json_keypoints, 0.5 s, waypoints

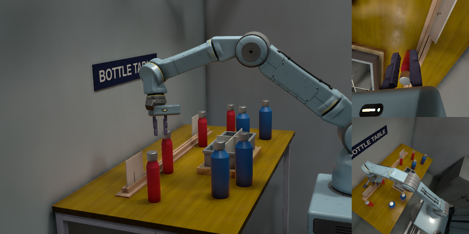R 666 133 170, -11 21 -97, 89 45 0, 19. Base. Camera 79 1335 515, 39 -90 -22, -92 -39 -4
{"arm": {"points": [679.4, 107.2, 286.7, 648.6, 124.1, 170.3, 683.4, 141.6, 170.2]}, "base": [0.0, 0.0, 0.000]}

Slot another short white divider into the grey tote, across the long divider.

{"arm": {"points": [724.7, 200.2, 263.6, 704.2, 224.8, 146.3, 743.2, 226.3, 146.3]}}
